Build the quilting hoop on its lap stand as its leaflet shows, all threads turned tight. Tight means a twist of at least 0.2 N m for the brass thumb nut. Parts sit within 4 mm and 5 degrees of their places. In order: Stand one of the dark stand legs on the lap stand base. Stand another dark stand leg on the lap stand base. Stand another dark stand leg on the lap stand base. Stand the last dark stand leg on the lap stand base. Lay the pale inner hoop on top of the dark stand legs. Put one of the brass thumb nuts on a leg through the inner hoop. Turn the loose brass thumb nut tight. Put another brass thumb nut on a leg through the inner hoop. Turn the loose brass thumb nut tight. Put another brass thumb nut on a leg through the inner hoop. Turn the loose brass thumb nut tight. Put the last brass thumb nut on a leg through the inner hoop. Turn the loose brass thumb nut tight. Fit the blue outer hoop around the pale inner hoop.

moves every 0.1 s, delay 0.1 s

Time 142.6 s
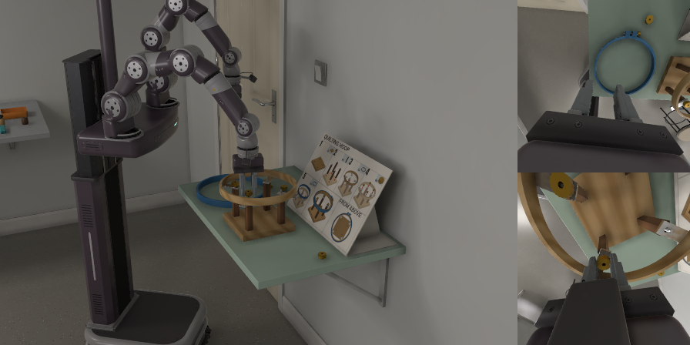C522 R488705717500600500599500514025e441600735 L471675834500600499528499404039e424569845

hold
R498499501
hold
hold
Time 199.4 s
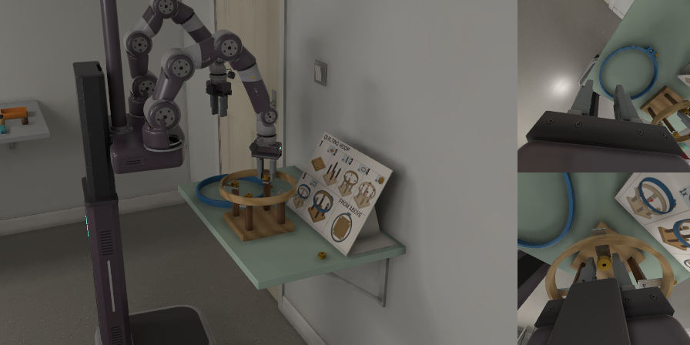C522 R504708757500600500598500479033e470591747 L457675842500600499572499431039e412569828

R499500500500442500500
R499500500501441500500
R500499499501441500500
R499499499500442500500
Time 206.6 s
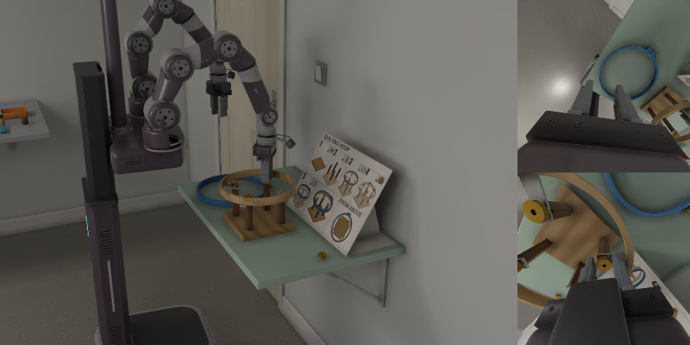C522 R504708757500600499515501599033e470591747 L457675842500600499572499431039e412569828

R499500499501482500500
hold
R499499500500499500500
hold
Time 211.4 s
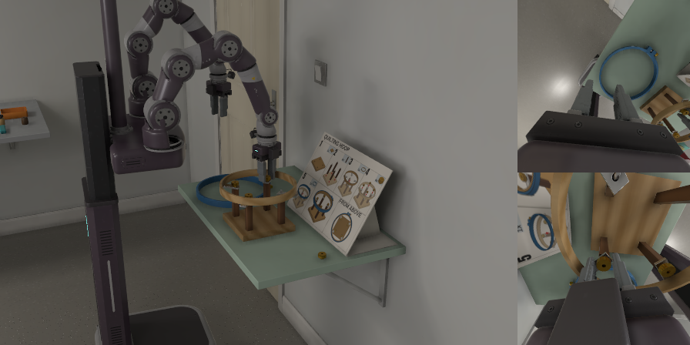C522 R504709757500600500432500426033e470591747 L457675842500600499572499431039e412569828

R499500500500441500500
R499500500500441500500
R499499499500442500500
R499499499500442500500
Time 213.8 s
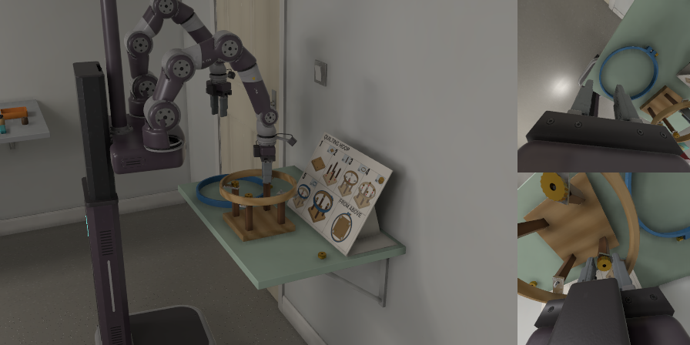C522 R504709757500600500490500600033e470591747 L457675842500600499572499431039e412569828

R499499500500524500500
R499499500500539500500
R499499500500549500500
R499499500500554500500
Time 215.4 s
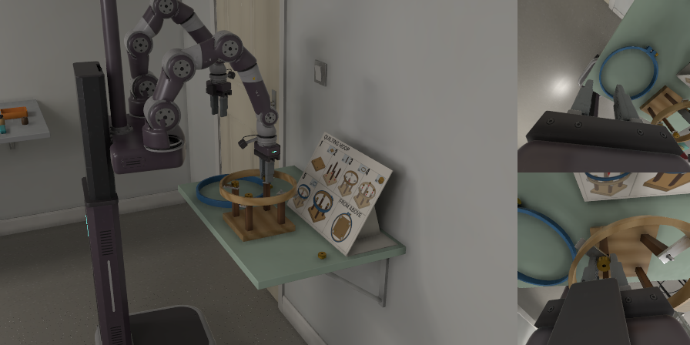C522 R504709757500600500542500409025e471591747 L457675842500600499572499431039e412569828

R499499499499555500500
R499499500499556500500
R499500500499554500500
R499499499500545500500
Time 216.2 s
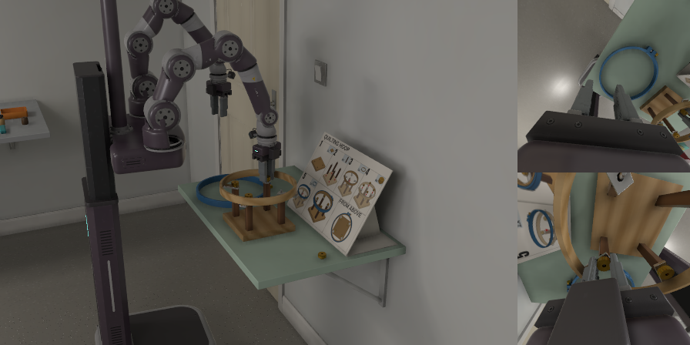C522 R504709757500600500426500433025e471591747 L457675842500600499572499431039e412569828

R499499499500517500500
R499499499500517500500
R499499499500516500500
R499499500500512500500
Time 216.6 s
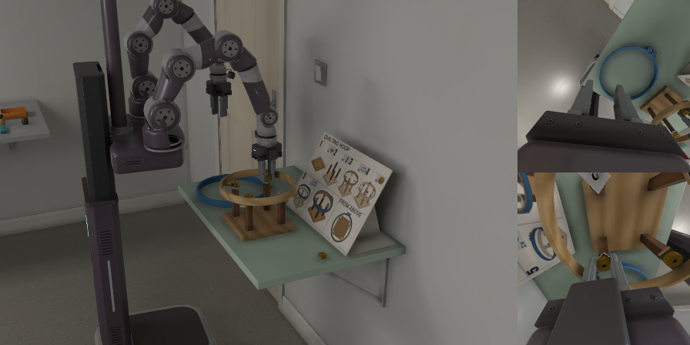C522 R504709757500600500412500453025e471591747 L457675842500600499572499431039e412569828

R499499500500509500500
R499499499500499500500
hold
hold
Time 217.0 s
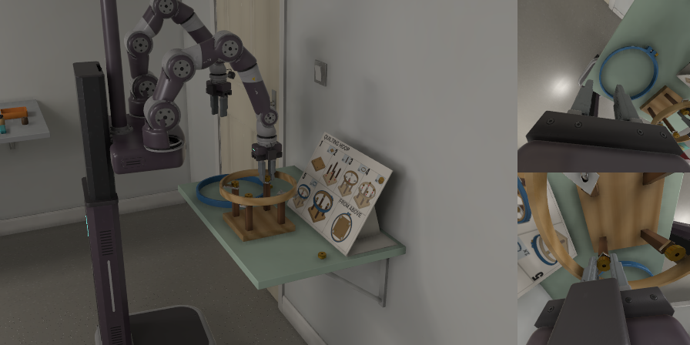C522 R504709757500600500409500458025e471591747 L457675842500600499572499431039e412569828

hold
hold
R499499500500509500500
R499499500500519500500
R499499500500526500500
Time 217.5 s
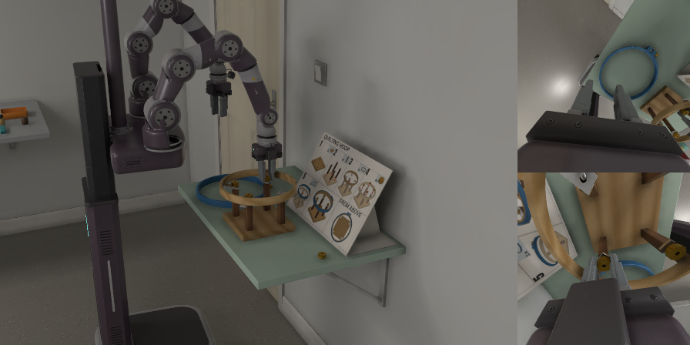C522 R504709757500600500406500465025e471591747 L457675842500600499572499431039e412569828

R499499499500528500500
R499499499500524500500
R499499499500517500500
R499499500500509500500
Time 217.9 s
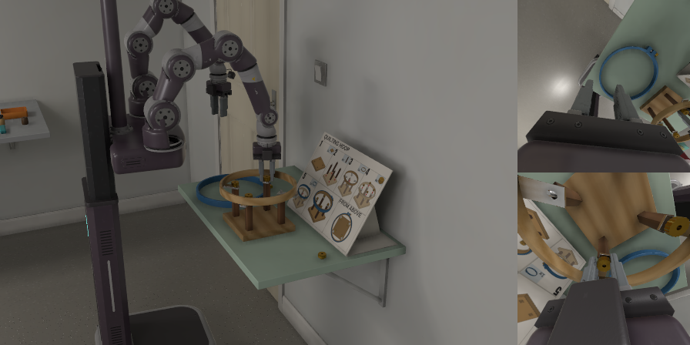C522 R504709757500600500400500499025e471591747 L457675842500600499572499431039e412569828

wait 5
R499499501
hold
hold
R499499501500506500500
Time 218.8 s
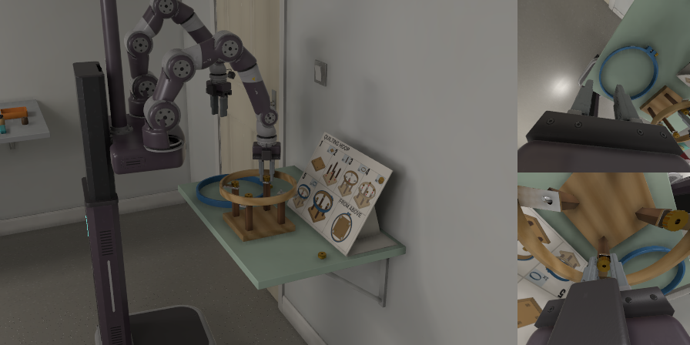C522 R504709757500600500400500504025e471591747 L457675841500600499572499431039e412569828

R499499501500512500500
R499499500500514500500
R499499500500512500500
R499499499500508500500
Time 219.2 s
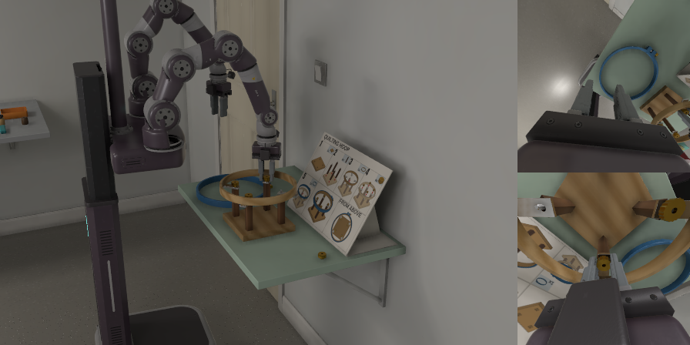C522 R504709757500600500402500518025e471591747 L457675842500600499572499431039e412569828

hold
hold
R499499500500501500514
hold
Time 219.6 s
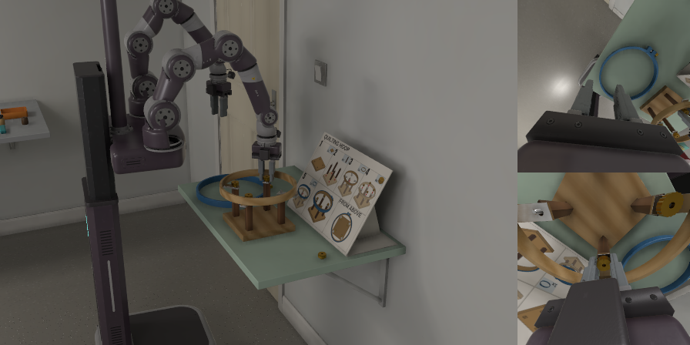C522 R504709757500600500403500523027e471591747 L457675842500600499572499431039e412569828

hold
hold
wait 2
R500492498500499500500
R501484496499497500500
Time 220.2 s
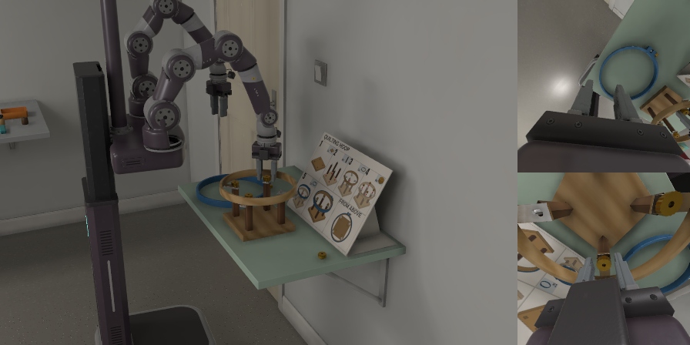C522 R504709757500600500403500524039e471591747 L457675842500600499572499431039e412569828

R503477489498493500500
R507475481497489500500
R511478472496485501500
R515484467495483501500
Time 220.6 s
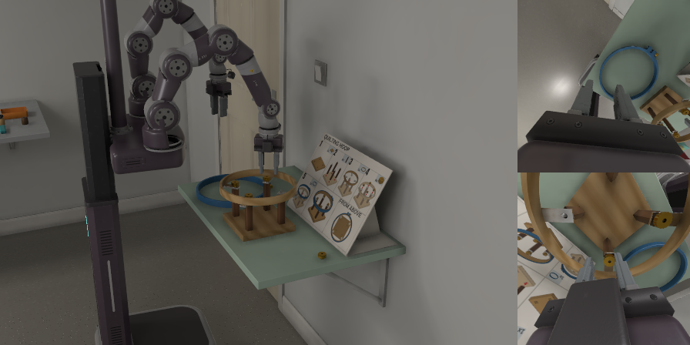C522 R506699751500600497401501512039e467586744 L457675842500600499572499431039e412569828

R517489463495482501500
R518494462496482502500
R518497462496482502500
R518500462496482501500
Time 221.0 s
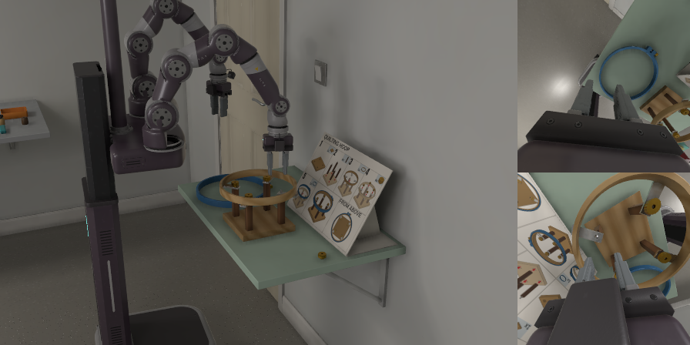C522 R513696736499600491401498486039e469585738 L458675842500600499572499431039e412569828

R518503462497482501500
R519505462497482502500
R519508463498481502500
R519509464499481502500
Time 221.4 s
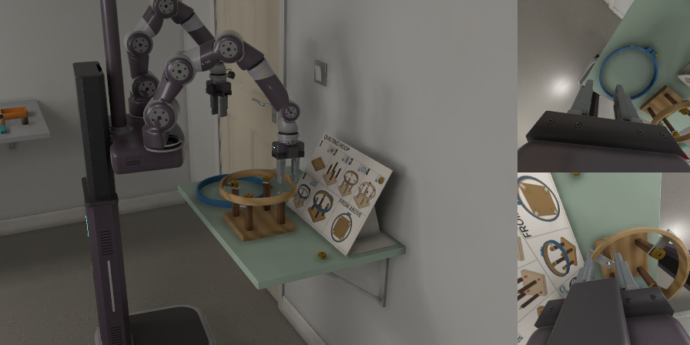C522 R521697720499599487408494462039e474588731 L457675842500600499572499431039e412569828

R519511465499482501500
R519513466500482501500
R518515467501481501500
R517516468501481502500
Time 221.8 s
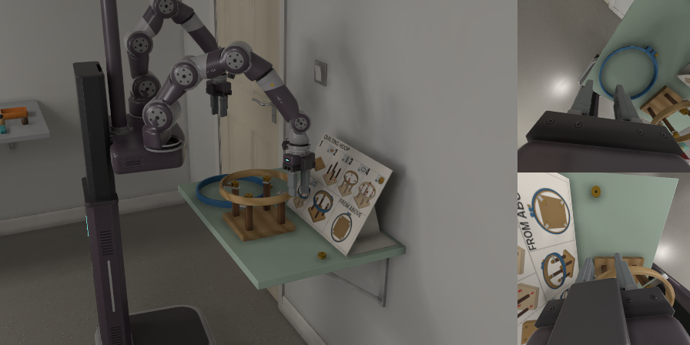C522 R529702706499599487421492439039e480595723 L457675842500600499572499431039e412569828

R517517470501482501500
R517519471502482501500
R516520472503482501500
R516522473503482500500
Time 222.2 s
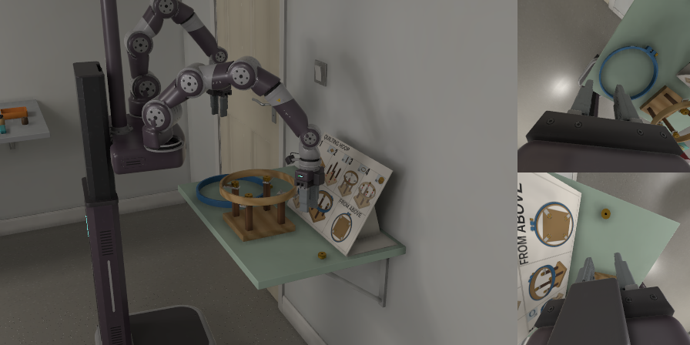C522 R536709693499600490440492420039e485605714 L458675841500600499572499431039e412569828

R514524475504482500500
R513526477504482500500
R512528481504482500500
R509530485503483499500
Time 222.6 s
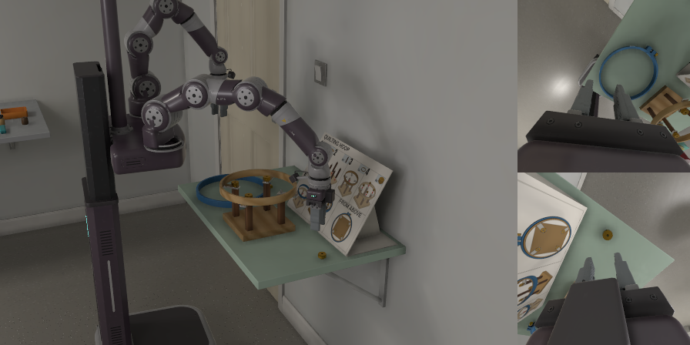C522 R542720683499600496463496407039e490619706 L458675841500600499572499431039e412569828

R506526490503487499500
R503520494502491499500
R501511498
hold
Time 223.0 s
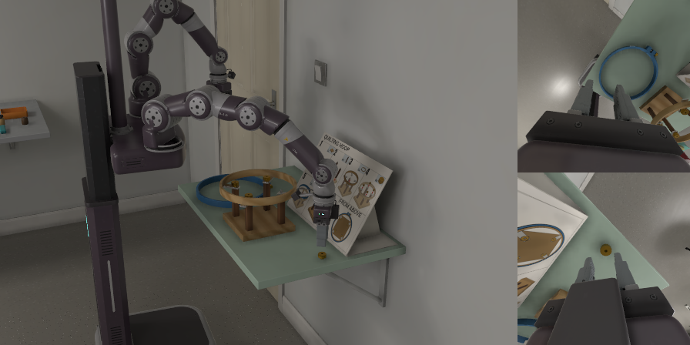C522 R544730679500600500479500402039e492632701 L458675841500600499572499431039e412569828

hold
hold
hold
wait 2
R499507499500499500500
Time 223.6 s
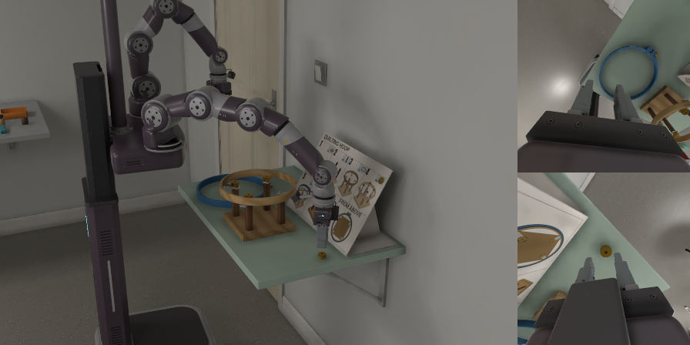C522 R544730679500600500479500402039e492633701 L458675841500600499572499431039e412569828

R499515497
R499519496
R500518497
R500515499
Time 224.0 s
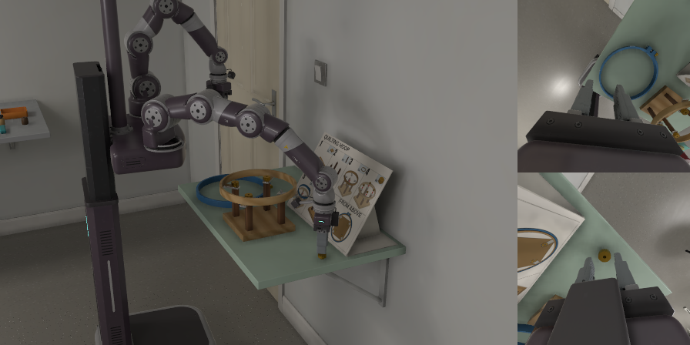C522 R544736678500600500480500402039e492639701 L458675841500600499572499431039e412569828

R499510500
R499505501
hold
R499500500
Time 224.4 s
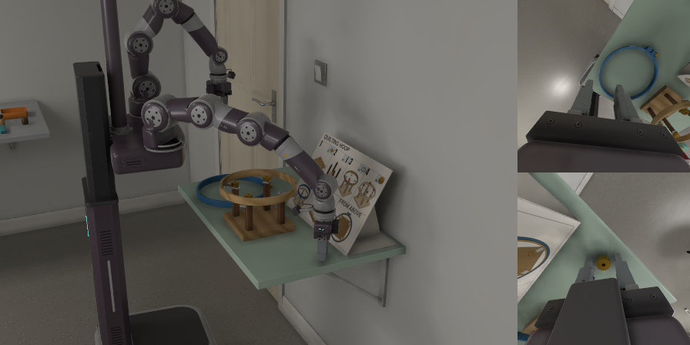C522 R544741678500600500480500402039e492644700 L458675841500600499572499431039e412569828

R499499500500500500461
hold
hold
hold
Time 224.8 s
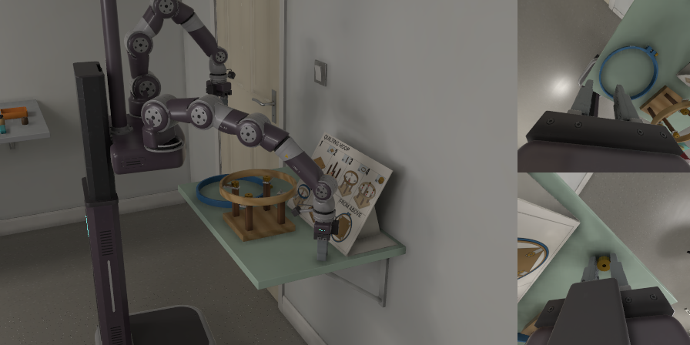C522 R545741677500600500480500402025e492645700 L458675841500600499572499431039e412569828

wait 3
R498490502
R497480503500499500500
R494466508500495500500
R490458513500490500500
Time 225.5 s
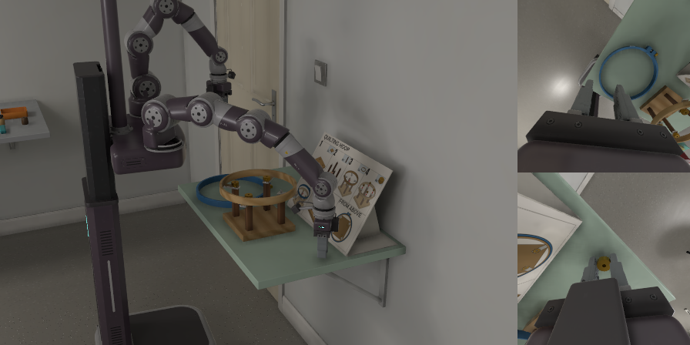C522 R544738678500600500480500402025e492641701 L458675841500600499572499431039e412569828

R487454520500486501500
R484455525500483501500
R482457529500482501500
R481460532500482501500
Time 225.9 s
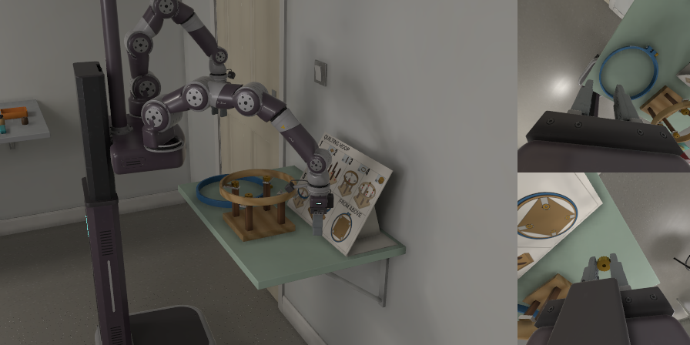C522 R540720685500600499498499400025e489619705 L457675841500600499572499431039e412569828

R479463535500482501500
R478466537500482501500
R477470540500482501500
R476474542501482501500
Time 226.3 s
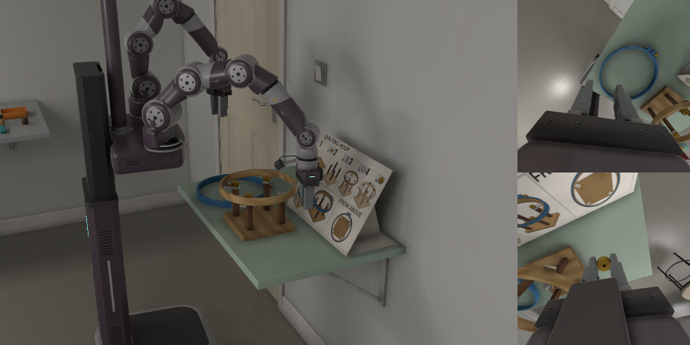C522 R532705699500600499524498403025e483601714 L458675841500600499572499431039e412569828

R475480543501482501500
R474487544501482501500
R474497543501483500500
R476506539501485500500
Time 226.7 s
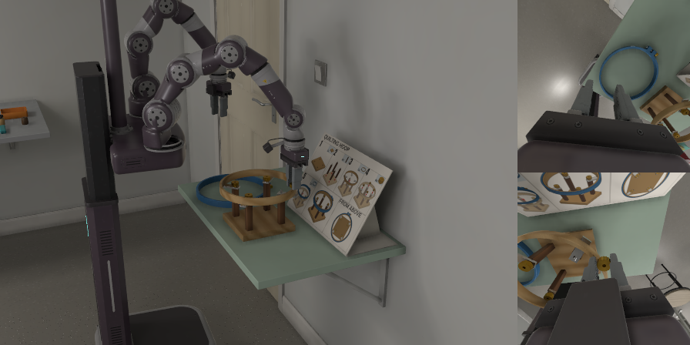C522 R523697717500600499548499412025e475590724 L457675842500600499572499431039e412569828

R482513529501489500500
R488514518501493500500
R494509508
R498502502500499500500
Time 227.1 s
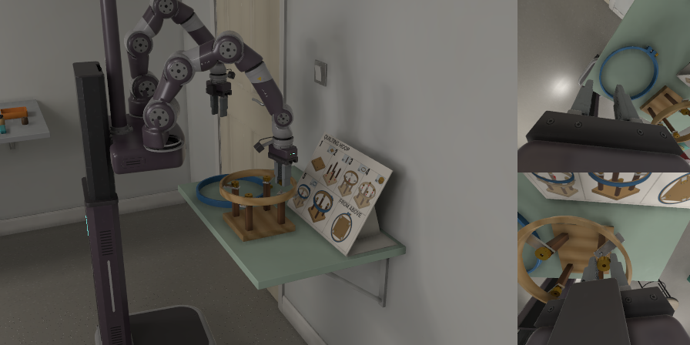C522 R516702729500600500562499421025e474589730 L457675842500600499572499431039e412569828

hold
hold
hold
hold
hold
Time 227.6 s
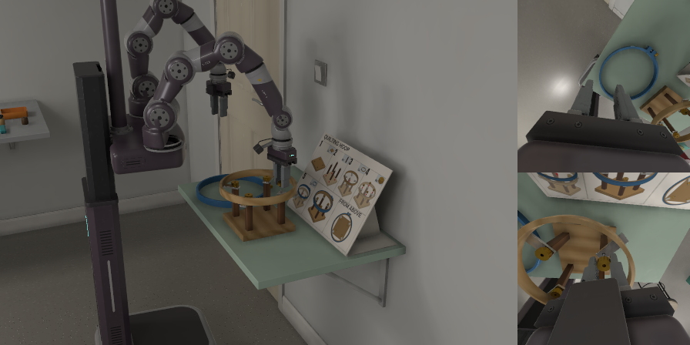C522 R515703730500600500562499422025e474589731 L457675842500600499572499431039e412569828

R498501500
R498503499
R498504499
R498505499
R498505500
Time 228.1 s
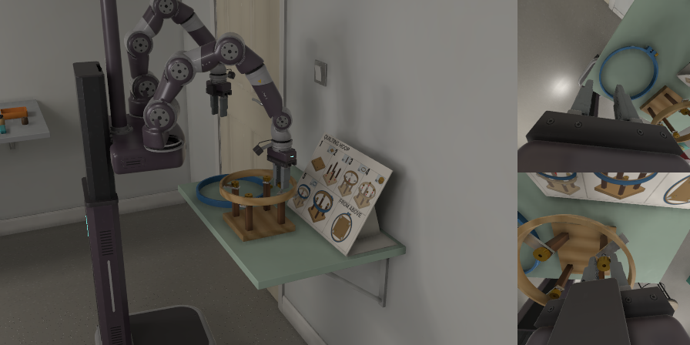C522 R515704730500600500562499422025e475590731 L457675842500600499572499431039e412569828

R499505500
R499505500
R499505500
R499505500
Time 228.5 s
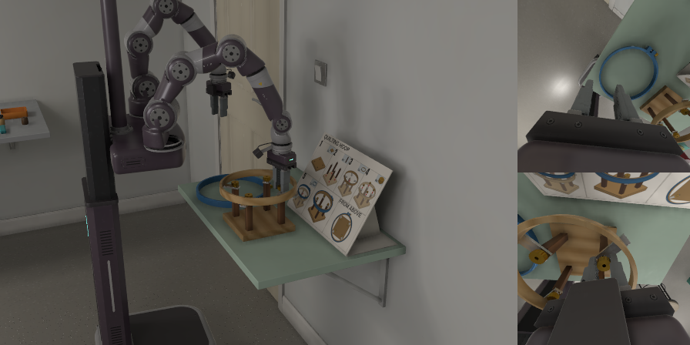C522 R515706730500600500562499422025e476592731 L457675842500600499572499431039e412569828

R498504500
R499499500
hold
R499499500
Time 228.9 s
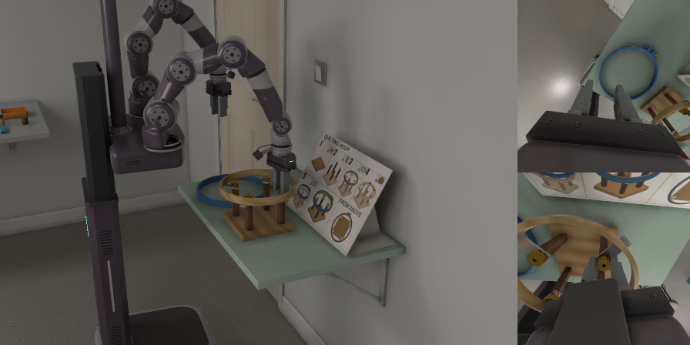C522 R515708730501600500562499422025e476593731 L457675842500600499572499431039e412569828

hold
hold
hold
R498499500500512500500
R499499500500525500500
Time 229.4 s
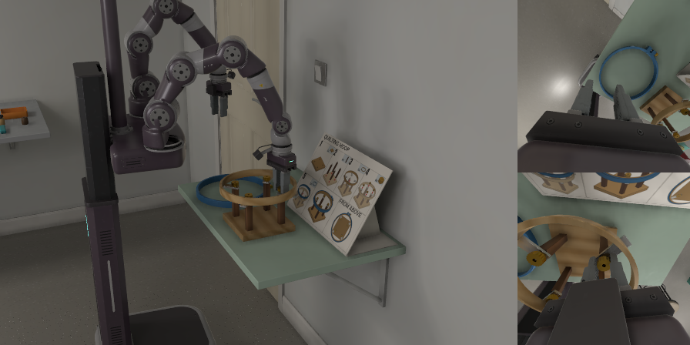C522 R515708730500600500562499422025e476592731 L457675842500600499572499431039e412569828

R499499500500539500500
R499499500500549500500
R499499500500554500500
R499499500500555500500
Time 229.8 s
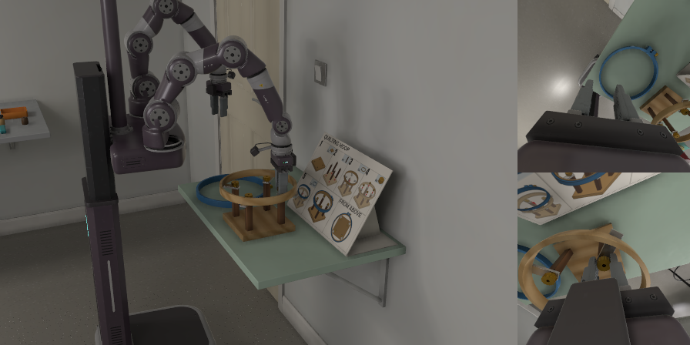C522 R515708730500600499516499401025e476593731 L457675842500600499572499431039e412569828

R499499500500555500500
R499499500500555500500
R498499500500555500500
R498499500500555500500
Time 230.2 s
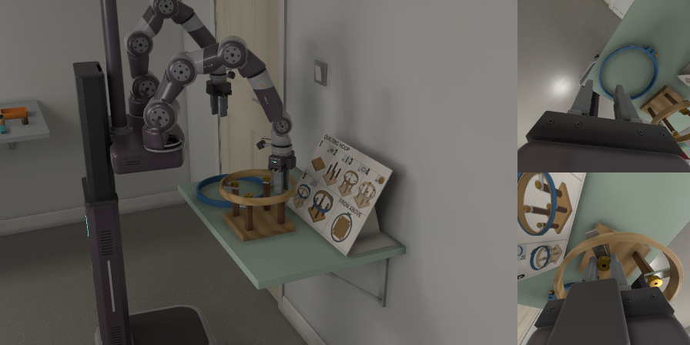C522 R515708730500600499433500426025e476593731 L457675842500600499572499431039e412569828

R498499500500556500500
R499499500500556500500
R499499500500555500500
R499499500500555500500
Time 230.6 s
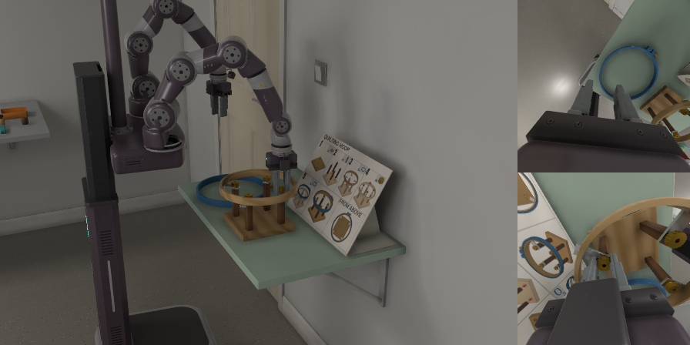C522 R515708730501600500401500486025e476593731 L458675842500600499572499431039e412569828

R499499500500555500500
R499499500500555500500
R499499500500555500500
R499499500500554500500
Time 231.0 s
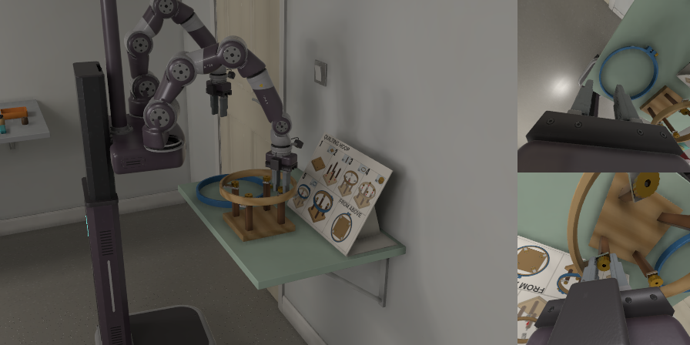C522 R515708730501600500421501561025e476593731 L457675842500600499572499431039e412569828

R499499500500545500500
R499499500500532500510
R499499500500507500508
R499499500500483500500
